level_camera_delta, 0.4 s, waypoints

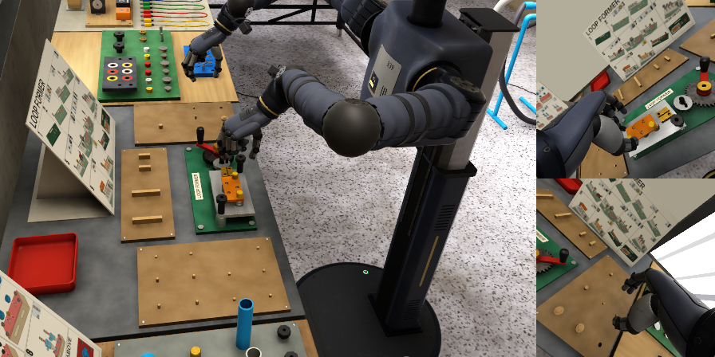R -125 748 1461, 0 100 0, -93 0 -37, 52, tips 15 13 125, 23 80 125, 7 81 126, -10 40 66, -22 39 60. L -11 743 1066, 0 100 0, 98 0 17, 32, tips 15 -14 124, 15 -79 125, 7 -44 74, -10 -40 66, -21 -39 59. Base. Camera 890, 5 60 80, 100 -8 0

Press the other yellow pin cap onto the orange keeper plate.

R500500499500500500500t500500500i500500500m500500500r500500500l500500500 L522484411500509499500t500499500i500500500m500500500r500500500l500500500 B500500500
